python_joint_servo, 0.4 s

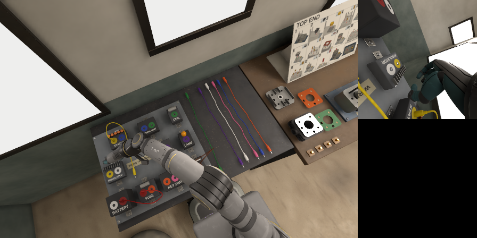R joints -20 52 7 75 -104 -37 48, 558 365 91, 34 29 -90, -3 95 30, 9, tips 14 24 90, 15 55 91, 6 36 62. Torso joints 583. Base. Camera 282 130 901, 35 -11 -93, -45 -89 -6
arm.servo_j([-0.349, 0.910, 0.125, 1.301, -1.815, -0.638, 0.841])
arm.gripper.move(0.009)
arm.move_thumb(0.014, 0.024, 0.090)
arm.move_index(0.015, 0.055, 0.091)
arm.move_middle(0.006, 0.036, 0.062)
torso.move(0.583)
base.move(0.000, 0.000, 0.000)

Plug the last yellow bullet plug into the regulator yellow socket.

arm.servo_j([-0.499, 1.124, -0.108, 0.901, -2.108, -1.011, 1.739])
arm.gripper.move(0.010)
